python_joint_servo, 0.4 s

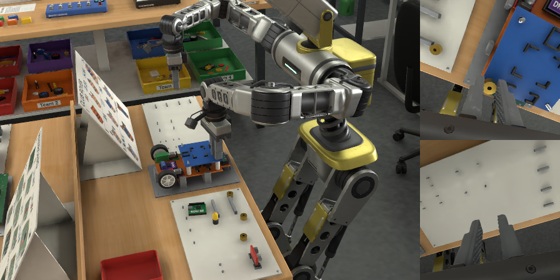R joints 123 74 -116 114 -80 92 49, 377 -342 151, 0 0 -100, -19 -98 0, 23. L joints 107 22 -108 111 -79 74 91, 366 41 91, 0 0 -100, 10 -99 0, 17. Torso joints 399. Base. Camera 769 1293 948, -25 -81 -53, -95 32 -5
right.servo_j([2.147, 1.290, -2.017, 1.984, -1.391, 1.611, 0.849])
right.gripper.move(0.023)
left.servo_j([1.869, 0.386, -1.881, 1.943, -1.380, 1.293, 1.591])
left.gripper.move(0.017)
torso.move(0.399)
base.move(0.000, 0.000, 0.000)

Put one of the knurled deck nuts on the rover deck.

right.servo_j([2.148, 1.289, -2.017, 1.983, -1.390, 1.612, 0.849])
left.servo_j([1.834, 0.392, -1.846, 1.941, -1.403, 1.323, 1.071])
left.gripper.move(0.000)
base.move(0.000, 0.000, -0.001)
